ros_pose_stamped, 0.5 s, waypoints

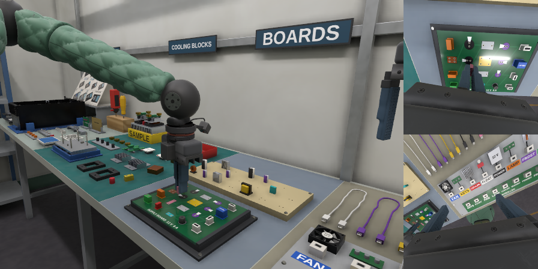R 739 8 231, 0 0 -100, 0 -100 0, 110. L 569 402 44, 0 0 -100, 11 -99 0, 6. Camera 332 -116 308, 48 85 -23, 87 -49 1
right_pose: {position: {x: 0.7394, y: 0.0077, z: 0.2312}, orientation: {x: 1.000, y: 0.000, z: -0.001, w: 0.001}}
right_gripper: {position: 0.1100}
left_pose: {position: {x: 0.5690, y: 0.4021, z: 0.0435}, orientation: {x: 0.999, y: 0.054, z: 0.002, w: 0.000}}
left_gripper: {position: 0.0058}

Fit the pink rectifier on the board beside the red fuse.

right_pose: {position: {x: 0.7401, y: 0.0077, z: 0.2308}, orientation: {x: 1.000, y: 0.000, z: -0.001, w: 0.001}}
left_pose: {position: {x: 0.5428, y: 0.3997, z: 0.0362}, orientation: {x: 0.989, y: 0.146, z: 0.000, w: 0.001}}
left_gripper: {position: 0.0000}
